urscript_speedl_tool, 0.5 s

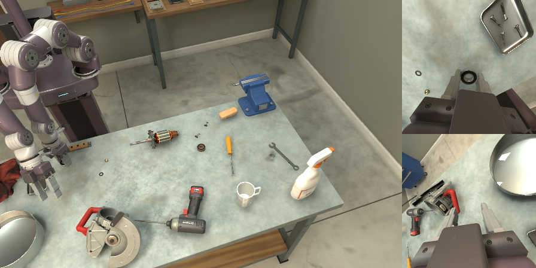R -570 936 477, 27 81 -52, -94 34 3, 56. L -630 1048 698, -3 100 -5, -87 0 49, 38. Base. Camera 2007, -3 78 62, 100 3 0

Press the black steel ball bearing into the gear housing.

speedl(in_tool([-0.002, -0.003, -0.001, 0.00, 0.00, 0.00]), a=5) # right
rq_move(103) # right
speedl(in_tool([-0.021, -0.193, -0.151, -0.16, 0.57, -0.89]), a=5) # left
rq_move(178) # left
set_base([0.000, 0.000, 0.000])
